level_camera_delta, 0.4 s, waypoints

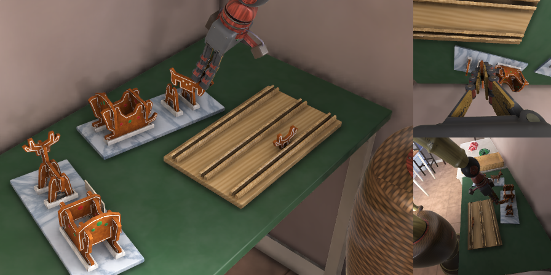R 27 840 1264, -31 92 22, -57 0 -82, 6. Camera 997, 2 63 78, 100 -4 0

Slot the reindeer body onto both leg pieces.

R492500539500448501501
